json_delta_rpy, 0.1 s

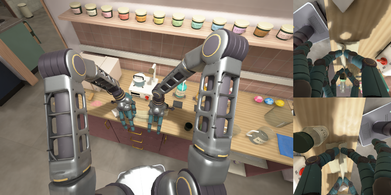R 555 -195 71, -1 0 -100, -92 39 1, 1, tips 0 -25 230, 37 124 232, 0 4 233, -37 124 232. L 625 -12 73, -14 -31 -94, 92 -39 -1, 0, tips 0 20 231, 37 -125 232, 0 -9 234, -37 -142 225. Camera 51 -16 1057, 59 -11 -80, -19 -98 0

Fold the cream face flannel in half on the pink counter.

{"right": {"position": {"x": 3.0, "y": -0.9, "z": -5.9}, "rotation": {"roll": 0.0, "pitch": 0.3, "yaw": 0.0}}, "left": {"position": {"x": 2.6, "y": -1.5, "z": -6.0}, "rotation": {"roll": 0.1, "pitch": 0.2, "yaw": -0.3}, "middle": {"middle_x": 0.0, "middle_y": 1.1, "middle_z": -0.1}}}
